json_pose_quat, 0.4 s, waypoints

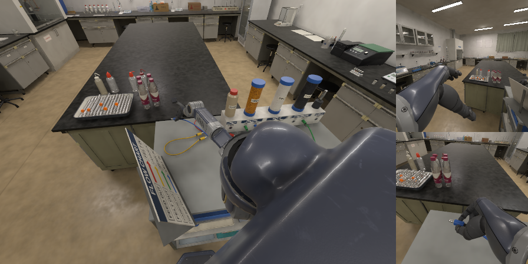R 642 -524 77, 43 33 -84, 61 -79 0, 3, tips 16 33 124, 16 58 125, 6 45 63, -10 43 56, -22 42 51. L 261 441 452, 36 -71 -61, -87 0 -50, 96, tips 15 12 123, 21 -106 124, 4 -106 125, -13 -107 122, -28 -104 102. Base. Head -50 46. Camera 85 -62 693, 44 -53 -72, -77 -64 0
{"right": {"position": [0.642, -0.524, 0.077], "rotation": [0.090, -0.908, -0.309, -0.268], "gripper": 0.003, "thumb": [0.016, 0.033, 0.124], "index": [0.016, 0.058, 0.125], "middle": [0.006, 0.045, 0.063], "ring": [-0.010, 0.043, 0.056], "little": [-0.022, 0.042, 0.051]}, "left": {"position": [0.261, 0.441, 0.452], "rotation": [0.091, 0.561, -0.700, 0.432], "gripper": 0.096, "thumb": [0.015, 0.012, 0.123], "index": [0.021, -0.106, 0.124], "middle": [0.004, -0.106, 0.125], "ring": [-0.013, -0.107, 0.122], "little": [-0.028, -0.104, 0.102]}, "base": [0.000, 0.000, 0.000], "head": [-0.874, 0.803]}

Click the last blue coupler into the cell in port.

{"right": {"position": [0.583, -0.471, 0.095], "rotation": [0.091, -0.908, -0.310, -0.268], "gripper": 0.000, "thumb": [0.018, 0.054, 0.117], "index": [0.020, 0.038, 0.117], "little": [-0.021, 0.041, 0.051]}, "left": {"rotation": [0.092, 0.561, -0.700, 0.432]}}
